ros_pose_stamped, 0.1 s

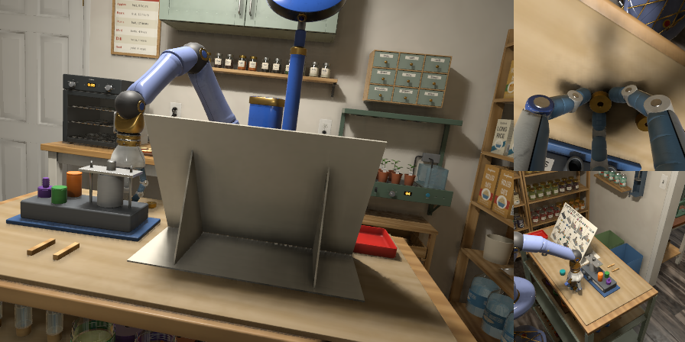R 474 -70 23, 0 0 -100, -30 95 0, 25, tips 0 -20 146, 19 11 146, -17 9 146. Base. Camera 1144 658 313, -87 -45 -18, -47 88 11
pose: {position: {x: 0.4736, y: -0.0699, z: 0.0234}, orientation: {x: 0.152, y: -0.988, z: 0.002, w: 0.001}}
gripper: {position: 0.0252}
thumb: {thumb_x: 0.0000, thumb_y: -0.0203, thumb_z: 0.1463}
index: {index_x: 0.0192, index_y: 0.0106, index_z: 0.1462}
middle: {middle_x: -0.0171, middle_y: 0.0095, middle_z: 0.1458}
base: {forward: 0.0000, left: 0.0000, turn_left: 0.000}

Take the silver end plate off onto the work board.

pose: {position: {x: 0.4736, y: -0.0700, z: 0.0230}, orientation: {x: 0.152, y: -0.988, z: 0.001, w: 0.001}}
gripper: {position: 0.0477}
thumb: {thumb_x: 0.0000, thumb_y: -0.0353, thumb_z: 0.1463}
index: {index_x: 0.0312, index_y: 0.0176, index_z: 0.1462}
middle: {middle_x: -0.0281, middle_y: 0.0155, middle_z: 0.1468}
base: {forward: -0.0001, left: 0.0000, turn_left: 0.000}
